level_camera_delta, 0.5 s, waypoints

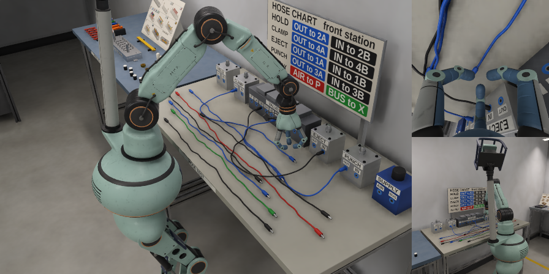R 255 960 1323, 8 99 -11, 88 -1 47, 24, tips 0 -20 133, 18 10 133, -17 10 133. Base. Camera 1004, -4 56 83, 100 7 0

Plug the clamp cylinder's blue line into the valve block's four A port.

R499541501500502500501t500499500i500500500m500500500 B500500500
